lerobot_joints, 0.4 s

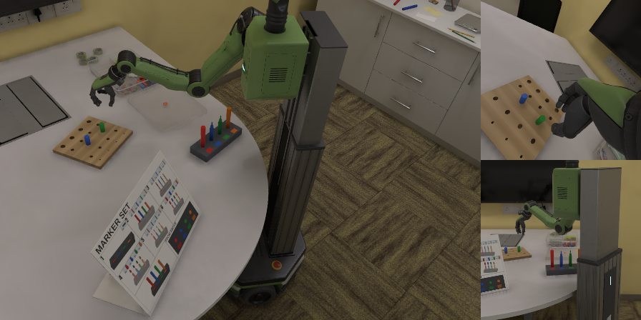R joints 29 9 87 -81 14, 632 -246 164, 0 0 -100, 96 -28 0, 32, tips 15 23 124, 24 70 125, 6 70 125, -10 40 66. Torso joints 742. Base. Camera 427 1188 1247, -18 -69 -70, -98 18 8
{"j1.pos": 29.4, "j2.pos": 9.5, "j3.pos": 87.4, "j4.pos": -80.7, "j5.pos": 14.1, "grip.pos": 33, "thumb_x.pos": 15.1, "thumb_y.pos": 23.0, "thumb_z.pos": 124.0, "index_x.pos": 24.1, "index_y.pos": 70.4, "index_z.pos": 125.4, "middle_x.pos": 6.3, "middle_y.pos": 69.9, "middle_z.pos": 125.0, "ring_x.pos": -9.9, "ring_y.pos": 40.2, "ring_z.pos": 65.9, "t1.pos": 741.6, "forward.pos": 0.0, "left.pos": 0.0, "turn_left.pos": 0.0}

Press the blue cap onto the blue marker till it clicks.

{"j1.pos": 29.1, "j2.pos": 9.7, "j3.pos": 87.8, "j4.pos": -80.8, "j5.pos": 14.2, "grip.pos": 34, "thumb_x.pos": 15.2, "thumb_y.pos": 22.8, "thumb_z.pos": 124.1, "index_x.pos": 24.1, "index_y.pos": 70.4, "index_z.pos": 125.4, "middle_x.pos": 6.3, "middle_y.pos": 69.9, "middle_z.pos": 125.0, "ring_x.pos": -9.9, "ring_y.pos": 40.2, "ring_z.pos": 66.0, "t1.pos": 741.6, "forward.pos": 14.2, "left.pos": 0.4, "turn_left.pos": 3.7}
